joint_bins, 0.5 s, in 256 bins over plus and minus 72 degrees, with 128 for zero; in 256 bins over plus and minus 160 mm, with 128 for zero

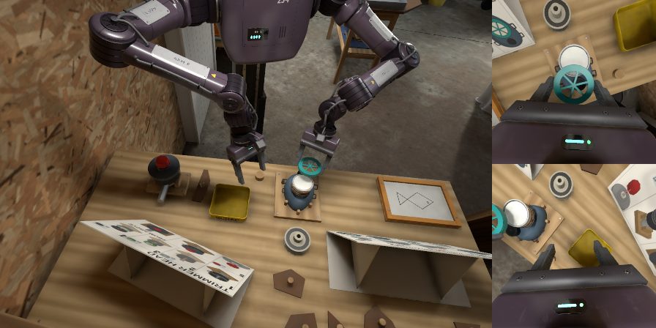R joints 99 42 -119 118 -53 -19 -45, 451 -112 200, 29 15 -94, 44 -90 0, 76. L joints 48 45 -66 113 -74 -34 -80, 433 97 166, 23 -22 -95, -68 -74 0, 77. Torso joints 898. Base. Camera 950 -258 902, -60 15 -78, 21 98 3

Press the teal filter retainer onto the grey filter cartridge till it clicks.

128 128 128 128 128 128 128 176 126 126 127 123 141 125 118 146 128 128 128 128
